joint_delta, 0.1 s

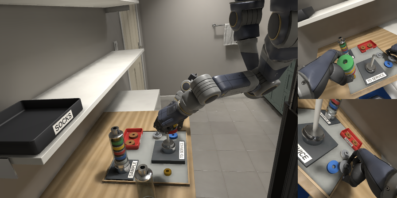R joints 74 -15 -53 91 13 -53 -45, 427 -190 58, 0 0 -100, 97 26 0, 9, tips 17 30 107, 18 62 108, 6 45 63, -10 43 56, -22 42 51. L joints -90 43 115 121 0 -80 -33, 400 103 232, 0 -38 -93, -100 0 0, 41, tips 16 -17 124, 24 -73 125, 6 -73 125, -10 -43 56, -22 -42 51. Torso joints 756. Base. Camera 346 735 632, 18 -90 -40, -98 -15 -10

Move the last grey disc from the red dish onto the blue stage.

R497495504499498504497491t500508495i502488494m500500500r500500500l500500500 L500500500500500499500485t501475494i499510498m500514495r500500500l501501501 B500500500
